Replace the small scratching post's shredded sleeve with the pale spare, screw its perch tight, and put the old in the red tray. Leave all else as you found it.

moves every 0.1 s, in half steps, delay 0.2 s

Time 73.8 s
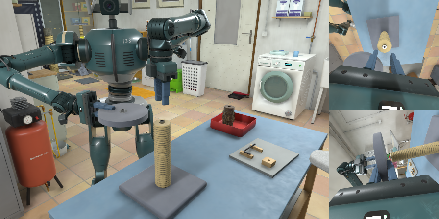C521 R459571436592500460501600502018e340545476 L495563430500600500553500415036e530506497

R514498524500498500500 L500500500500498500500
hold
R502498501
hold
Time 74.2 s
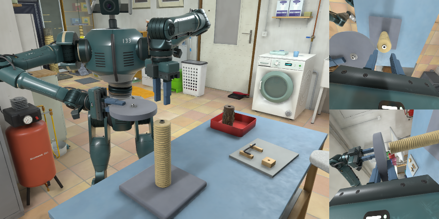C521 R464571445592501461500600502018e344543473 L495563430500600500564500423036e529506497

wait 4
R498500499
hold
hold
hold
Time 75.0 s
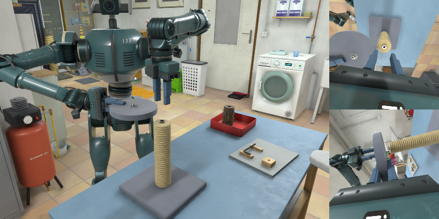C521 R464571444592501462500600502018e344543474 L495563430500600500564500423036e529506497

R521500491
R545500481
R565500472
R575502468
